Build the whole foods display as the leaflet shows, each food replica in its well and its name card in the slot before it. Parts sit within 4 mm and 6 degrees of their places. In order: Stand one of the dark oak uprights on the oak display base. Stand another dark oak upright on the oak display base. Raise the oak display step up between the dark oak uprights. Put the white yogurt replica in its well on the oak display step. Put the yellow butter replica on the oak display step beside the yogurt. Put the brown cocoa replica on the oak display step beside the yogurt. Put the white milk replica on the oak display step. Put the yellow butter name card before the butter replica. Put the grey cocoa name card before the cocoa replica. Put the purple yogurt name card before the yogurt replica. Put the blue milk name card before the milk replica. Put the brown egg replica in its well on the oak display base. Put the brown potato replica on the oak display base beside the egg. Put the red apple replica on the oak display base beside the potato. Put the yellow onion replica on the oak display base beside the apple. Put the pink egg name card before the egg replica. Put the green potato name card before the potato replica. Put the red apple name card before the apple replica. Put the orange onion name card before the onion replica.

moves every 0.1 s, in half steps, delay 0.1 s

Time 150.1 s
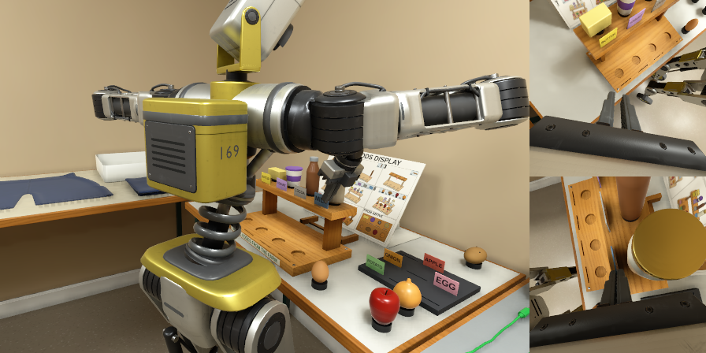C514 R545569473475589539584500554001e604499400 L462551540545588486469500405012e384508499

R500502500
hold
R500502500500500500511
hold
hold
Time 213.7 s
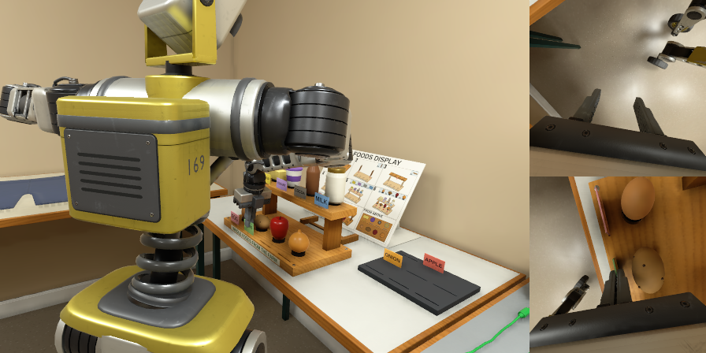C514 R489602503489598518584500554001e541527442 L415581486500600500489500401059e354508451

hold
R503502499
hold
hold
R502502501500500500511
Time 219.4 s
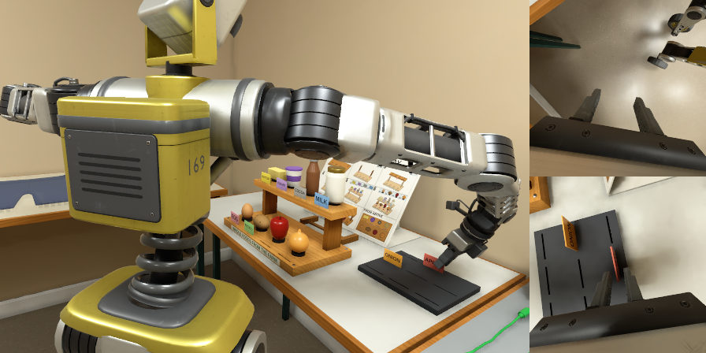C514 R622606453474588540584500554022e592523385 L415581486500600500489500401059e354508451

hold
hold
R500500500500500500478
hold
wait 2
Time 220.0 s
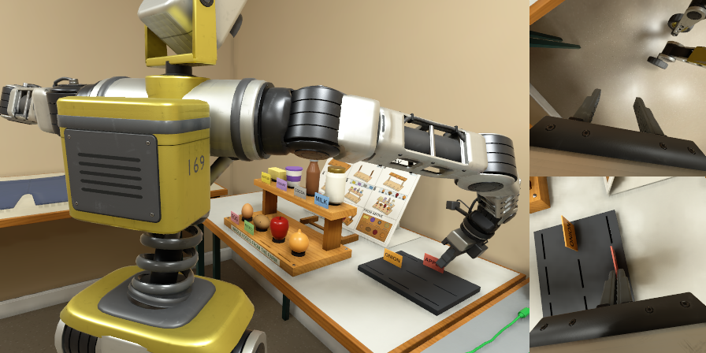C514 R622606453475588540584500554001e592523385 L415581486500600500489500401059e354508451

hold
hold
R500476500
R499450497
R496440477
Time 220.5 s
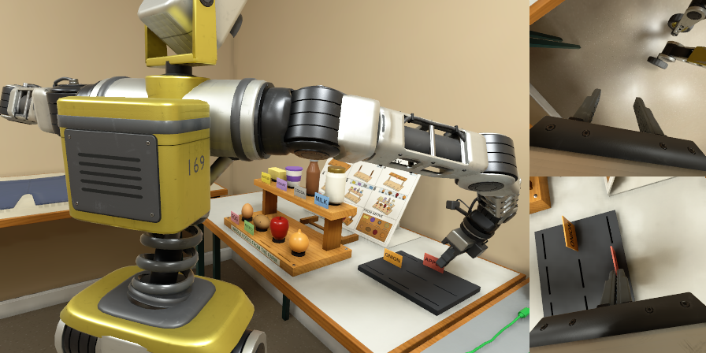C514 R622604453474588540584500554001e592522384 L415581486500600500489500401059e354508451

R490444453498500499500
R479458426
R463472411498500499500
R433484428
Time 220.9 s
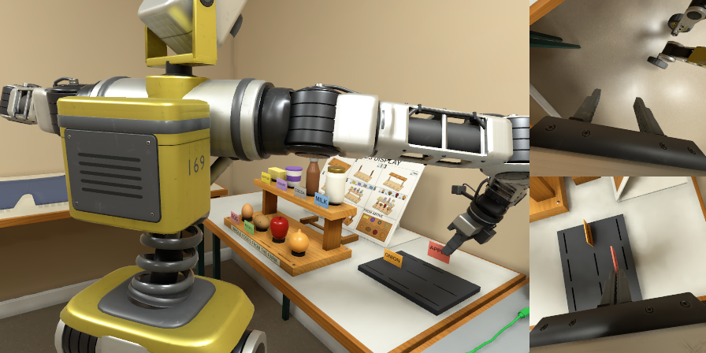C514 R619593444475589539584500554001e594514369 L415581486500600500489500401059e354508451

R407490459498498499500
R390496485498498499500
R387498500498500499500
R385500510496500500500
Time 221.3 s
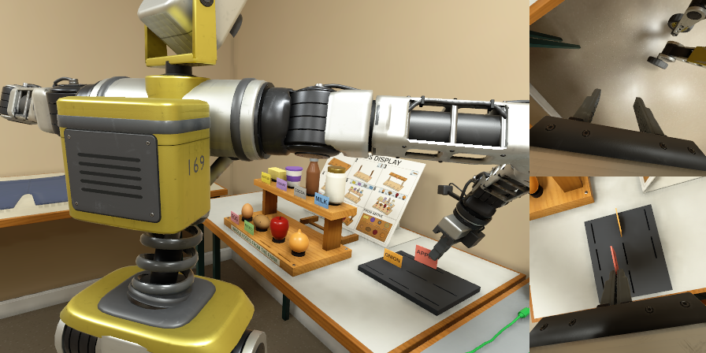C514 R602590433477589538584499554001e591509352 L415581486500600500489500401059e354508451

R387500517
R387500522498500499500
R387500522498500499500
R389500523498500499500
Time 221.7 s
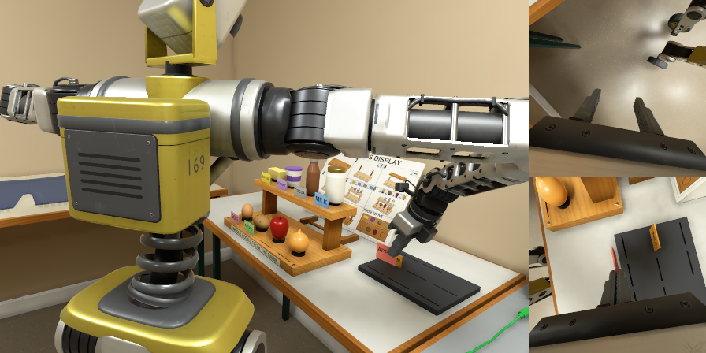C514 R578590436477590536584500554001e591508351 L415581486500600500489500401059e354508451

R389500523498500499500
R390502521496500499500
R390502521e511522573
R389500523e506522586
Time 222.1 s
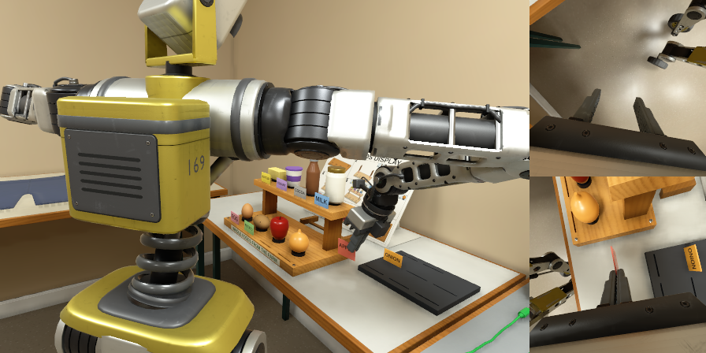C514 R554590440478591534584499554001e593512360 L415581486500600500489500401059e354508451

R391498523498500499500e503524595
R392502521496502499500
R392500526496502499500
R392500532
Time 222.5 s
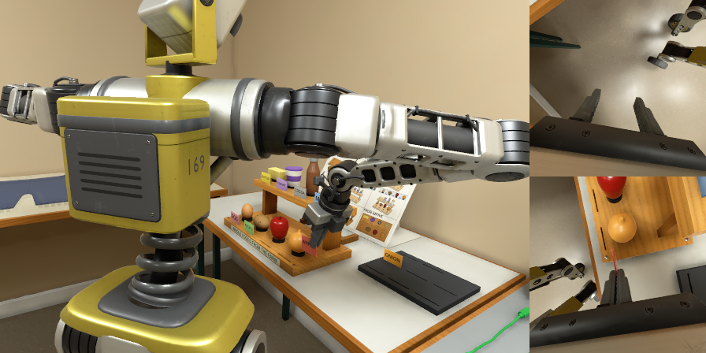C514 R531591445479592533584500554001e593518381 L415581486500600500489500401059e354508451

R397500541498500499500
R410500558498500499500e444524620
R427502575496500499500
R464506591
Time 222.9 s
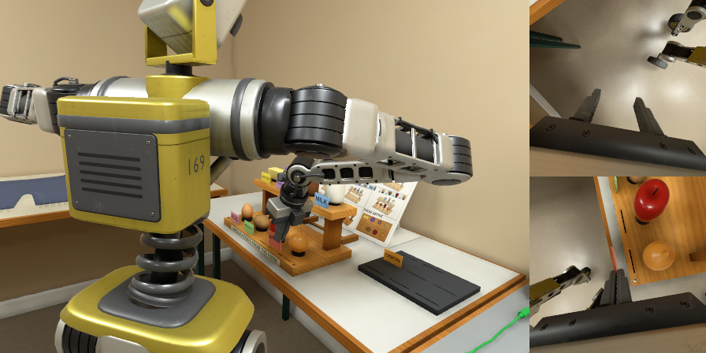C514 R510591454480593531584500554001e584526406 L415581486500600500489500401059e354508451

R497512595
R511526574
R510540547
R506532519
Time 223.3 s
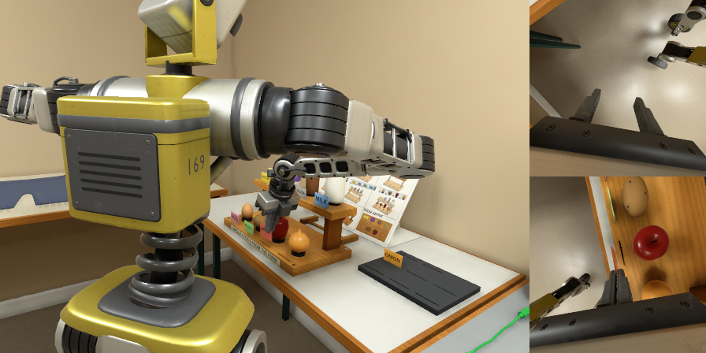C514 R506594472481593530584500554001e576527418 L415581486500600500489500401059e354508451

hold
hold
hold
R504506500
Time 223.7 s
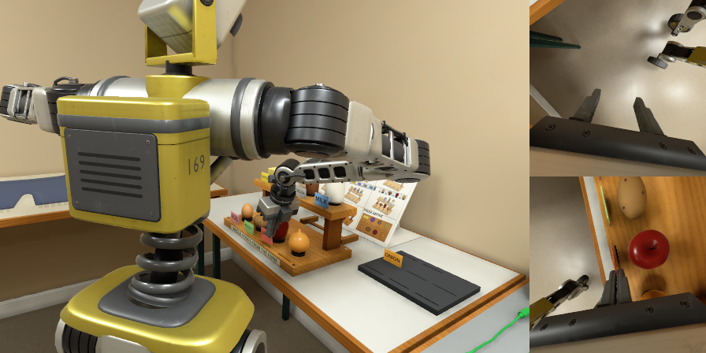C514 R506598475481593530584500554001e575529419 L415581486500600500489500401059e354508451

R506512500
R504512501
R499508502
R496504505
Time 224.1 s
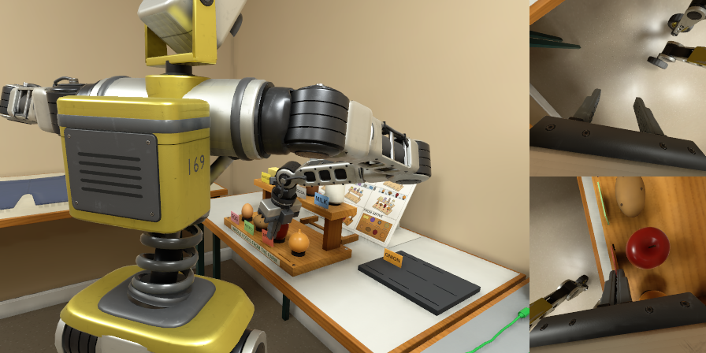C514 R507599475481593530584500554001e575530418 L415581486500600500489500401059e354508451

R496502509
R496500511
R496498511
R496498509
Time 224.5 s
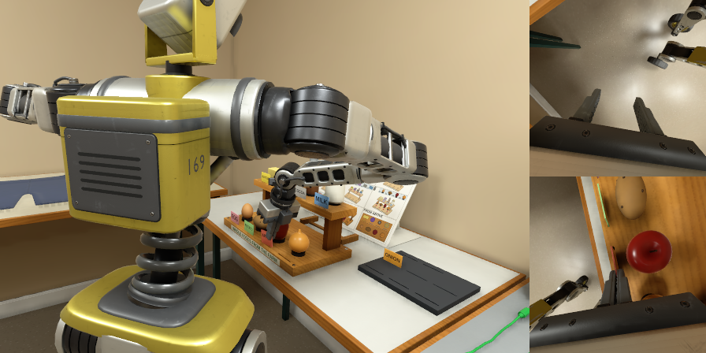C514 R506600476481593530584500554001e574530419 L415581486500600500489500401059e354508451

R496500509
R498502506
R499502504
R500502500
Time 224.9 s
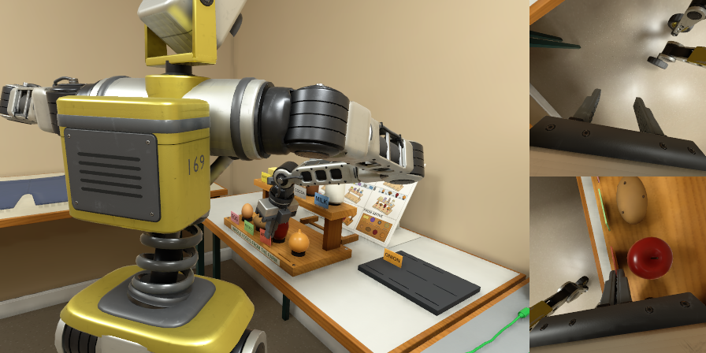C514 R505600478480593530584500554001e573530421 L415581486500600500489500401059e354508451

R500502500
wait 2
R499504504
R498506506
R499508502507500505500
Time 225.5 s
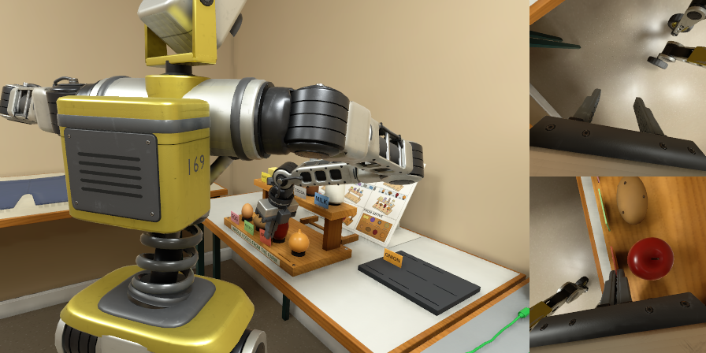C514 R505600478480593530584500554001e573531421 L415581486500600500489500401059e354508451

R501510498514500507500
R503512497515500510500
R503510497512500507500
hold
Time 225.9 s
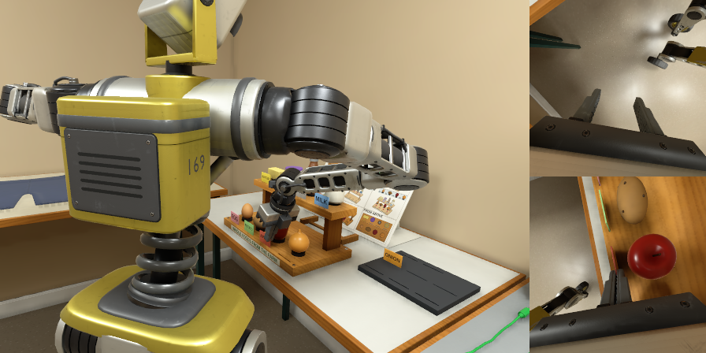C514 R505602478476590537584500554001e575533417 L415581486500600500489500401059e354508451

R501504498502500501500
hold
hold
R500502500498500499511
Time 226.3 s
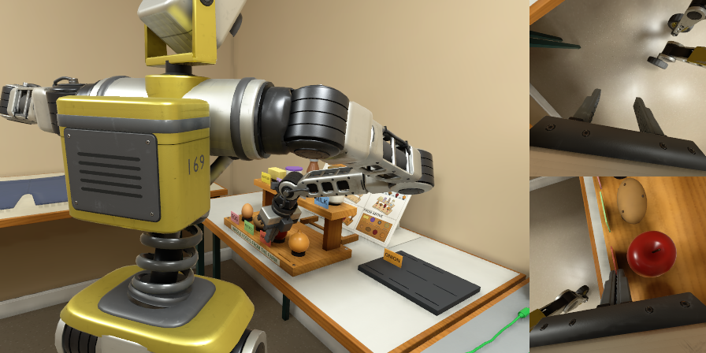C514 R505603477474588540584500554001e576534415 L415581486500600500489500401059e354508451

hold
R500502500
hold
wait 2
R506478489
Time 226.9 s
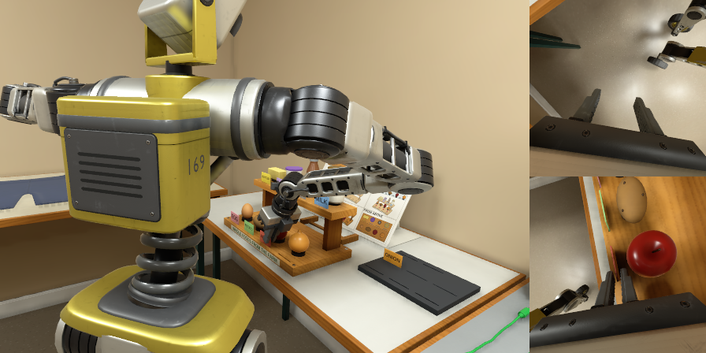C514 R506603477475588539584500554012e576534415 L415581486500600500489500401059e354508451

R514456480e522470487
R519442477
R523440479
R537426482
